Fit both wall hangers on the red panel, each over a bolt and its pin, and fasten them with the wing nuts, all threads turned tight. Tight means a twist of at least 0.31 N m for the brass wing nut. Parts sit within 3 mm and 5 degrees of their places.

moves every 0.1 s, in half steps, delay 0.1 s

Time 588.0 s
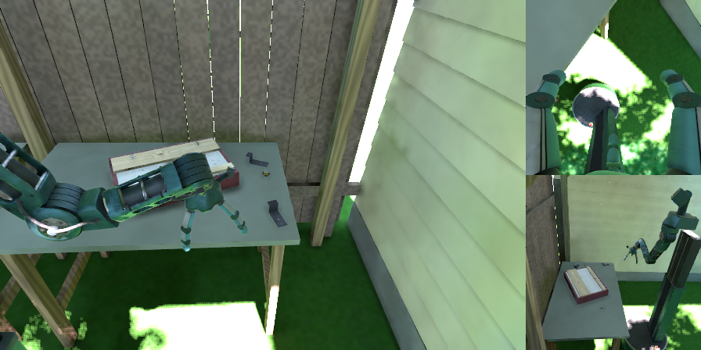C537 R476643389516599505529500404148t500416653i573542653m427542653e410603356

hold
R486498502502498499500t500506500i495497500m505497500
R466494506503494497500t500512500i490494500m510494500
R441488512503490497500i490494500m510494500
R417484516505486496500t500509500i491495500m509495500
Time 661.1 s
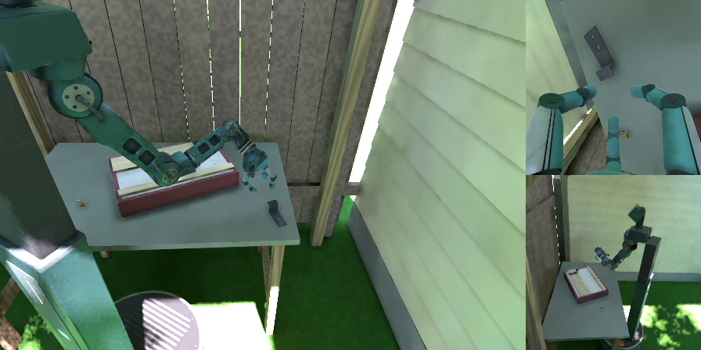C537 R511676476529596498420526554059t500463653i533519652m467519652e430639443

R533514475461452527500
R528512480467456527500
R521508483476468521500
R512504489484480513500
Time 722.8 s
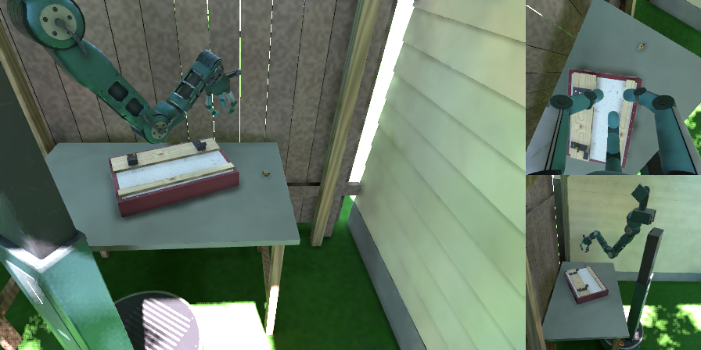C537 R474620522513597522505521402036t500474653i523513652m477513652e429600449

R606470506491522508500
R606468506490522510500
R606468506488524511500
R602472507486522511500
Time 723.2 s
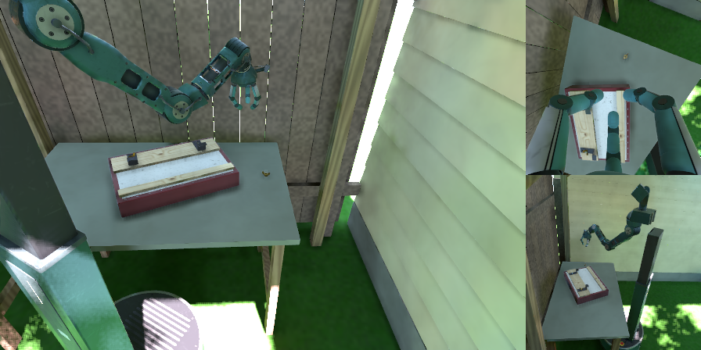C537 R494614523510599514490515402036t500474653i523513652m477513652e440590456

R591476507484520513500
R573480505484516512500
R550486504488510509500
R527492501495506503500
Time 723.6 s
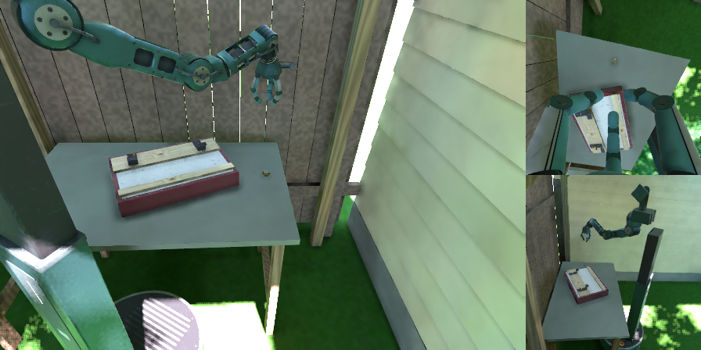C537 R512609524500600501476501403036t500474653i523513652m477513652e458563465

R508496500498502500500
hold
hold
hold
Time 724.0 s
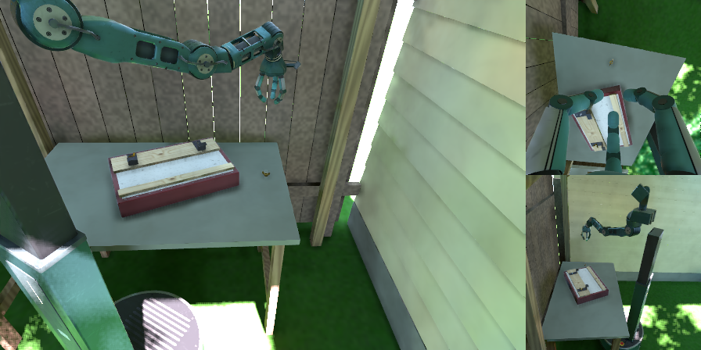C537 R514608524500600500475500403036t500474653i523513652m477513652e459560465

hold
hold
R498502502
hold
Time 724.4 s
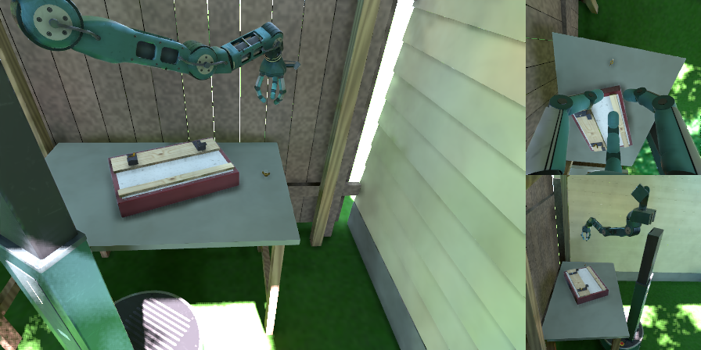C537 R513609524500600500475500403036t500474653i523513652m477513652e458560465

hold
hold
R500502500
R500506500
R500512500e500514500
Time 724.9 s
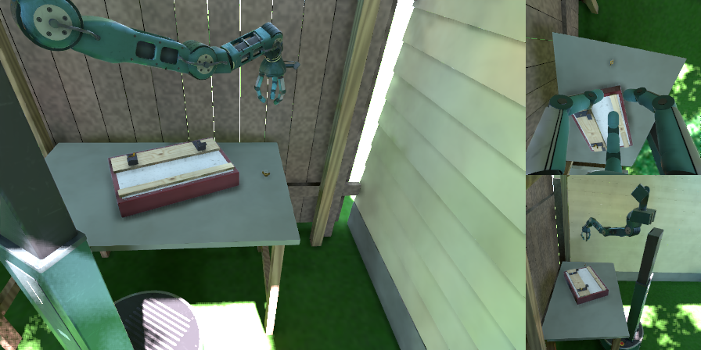C537 R513609524500600500475500403036t500474653i523513652m477513652e458560465

R500520500e500526500
R500528500e500532500
R500536500e500536500
R500544500e500542498
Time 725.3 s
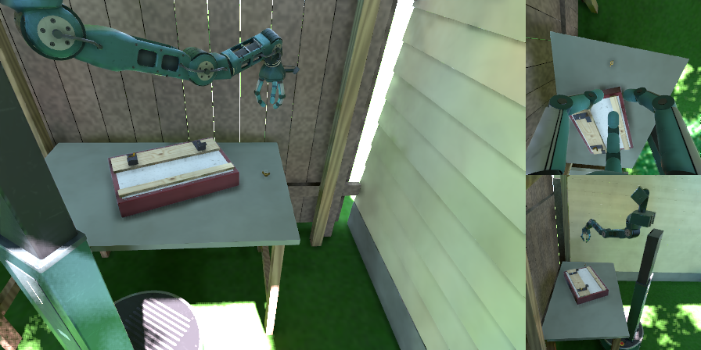C537 R513615524500600500475500403036t500474653i523513652m477513652e458566465

R500552500e500546498
R500554500e500548498
R500550500e500548498
R500546500e500548500
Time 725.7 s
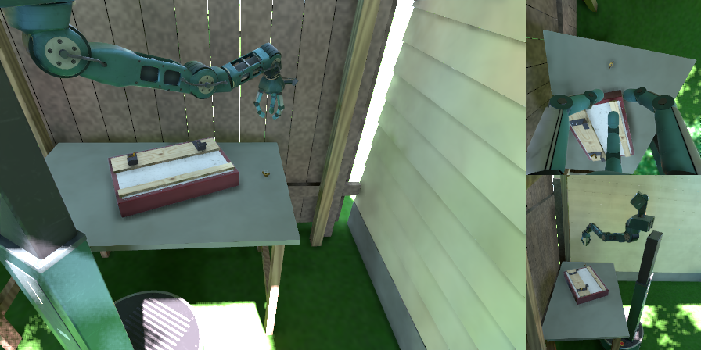C537 R513627524500600500475500403036t500474653i523513652m477513652e458577465

R500546500e500546500
R500546500e500546500
R500546500e500546500
R500544500e500546500
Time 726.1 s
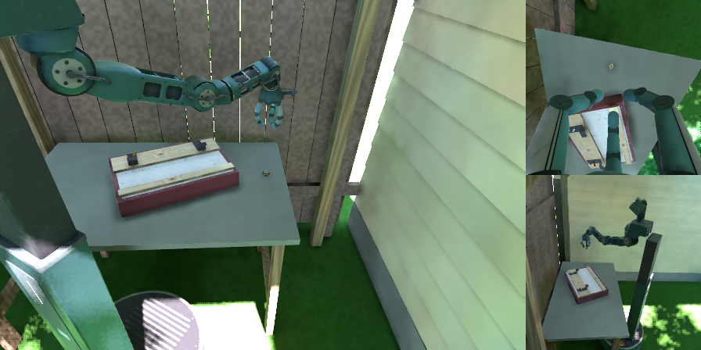C537 R513637524500600500475500403036t500474653i523513652m477513652e458586465

R500544500e500546500
R500546500e500546500
R498546500e500548500
R498546500e500548500
